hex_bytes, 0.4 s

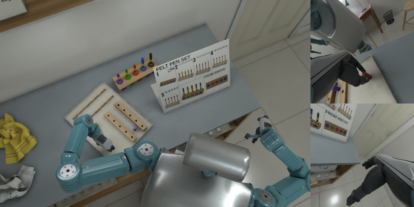R 501 1247 369, 0 100 0, 39 0 92, 96, tips 15 -12 123, 21 106 124, 4 106 125. L -240 1346 302, 3 100 -2, -83 4 56, 4, tips 15 -32 125, 16 -60 126, 6 -43 74. Base. Camera 1384, 0 93 38, 100 0 0

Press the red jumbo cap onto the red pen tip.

8008008008008008000008008008008008008008008008007E88037868007FF7E3FFF81475A7C182189F7BF8017FE7CE800800800
